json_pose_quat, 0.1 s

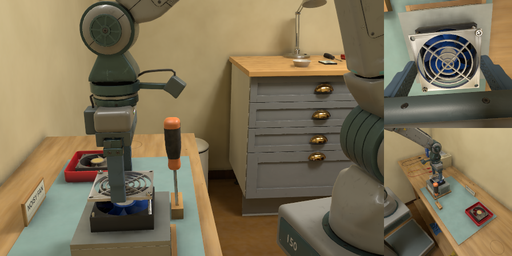R 461 -98 158, -1 0 -100, 21 98 -1, 91. Camera 504 438 408, -27 -91 -30, -96 28 0
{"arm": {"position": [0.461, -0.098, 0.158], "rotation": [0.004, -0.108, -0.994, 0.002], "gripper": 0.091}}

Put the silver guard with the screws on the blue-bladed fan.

{"arm": {"position": [0.461, -0.097, 0.152], "gripper": 0.081}}
